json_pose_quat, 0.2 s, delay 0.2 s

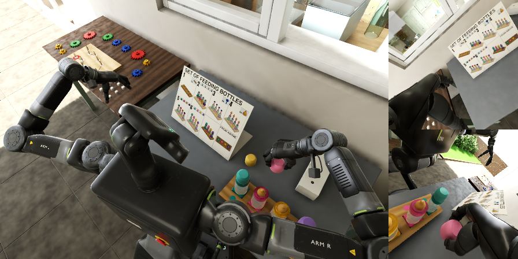R 321 -293 197, 1 -1 -100, -5 100 -1, 41, tips 14 18 124, 24 73 125, 7 76 125, -10 43 55, -22 42 51. L 329 433 294, 0 -1 -100, -94 34 0, 96, tips 15 12 123, 21 -106 124, 4 -106 125, -13 -107 122, -28 -104 102. Base. Camera -123 -254 974, 49 33 -81, 45 -89 -10
{"right": {"position": [0.321, -0.293, 0.197], "rotation": [0.003, -0.027, 1.000, -0.004], "gripper": 0.041, "thumb": [0.014, 0.018, 0.124], "index": [0.024, 0.073, 0.125], "middle": [0.007, 0.076, 0.125], "ring": [-0.010, 0.043, 0.055], "little": [-0.022, 0.042, 0.051]}, "left": {"position": [0.329, 0.433, 0.294], "rotation": [0.001, 0.575, -0.818, 0.003], "gripper": 0.096, "thumb": [0.015, 0.012, 0.123], "index": [0.021, -0.106, 0.124], "middle": [0.004, -0.106, 0.125], "ring": [-0.013, -0.107, 0.122], "little": [-0.028, -0.104, 0.102]}, "base": [0.000, 0.000, 0.000]}

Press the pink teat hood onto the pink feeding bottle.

{"right": {"position": [0.225, -0.273, 0.219], "rotation": [0.000, -0.324, 0.946, -0.002], "gripper": 0.026, "thumb": [0.017, 0.051, 0.114], "index": [0.022, 0.056, 0.121], "middle": [0.006, 0.058, 0.120], "ring": [-0.010, 0.042, 0.055]}}
